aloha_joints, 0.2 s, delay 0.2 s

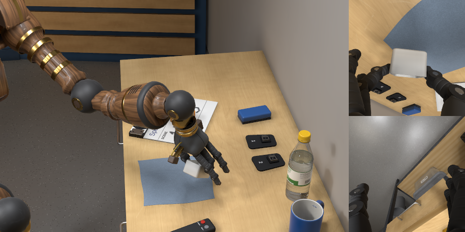R joints 53 0 62 0 -114 -90, 699 -236 95, 0 0 -100, 0 100 0, 126, tips 0 -75 145, 23 74 147, 0 74 147, -23 74 147. L joints 52 4 59 -12 -108 -5, 712 336 85, 5 25 -97, -100 -4 -6, 45, tips 0 33 145, 23 -80 144, 0 -30 146, -23 -77 145. Torso joints 795. Camera 1464 -640 1122, -53 62 -58, 77 64 -2
[0.914, 0.074, 1.034, -0.212, -1.880, -0.084, 0.36, 0.000, 0.033, 0.145, 0.023, -0.080, 0.144, 0.000, -0.030, 0.146, -0.023, -0.077, 0.145, 0.922, -0.001, 1.074, -0.002, -1.996, -1.571, 1.00, 0.000, -0.075, 0.145, 0.023, 0.074, 0.147, 0.000, 0.074, 0.147, -0.023, 0.074, 0.147, 0.795]

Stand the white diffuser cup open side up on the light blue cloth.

[0.793, -0.063, 1.140, -0.636, -1.869, -0.141, 0.24, 0.000, 0.026, 0.144, 0.023, -0.078, 0.145, 0.000, -0.019, 0.144, -0.023, -0.078, 0.145, 0.922, -0.001, 1.075, -0.002, -1.997, -1.571, 1.00, 0.000, -0.075, 0.145, 0.023, 0.074, 0.147, 0.000, 0.074, 0.147, -0.023, 0.074, 0.147, 0.795]
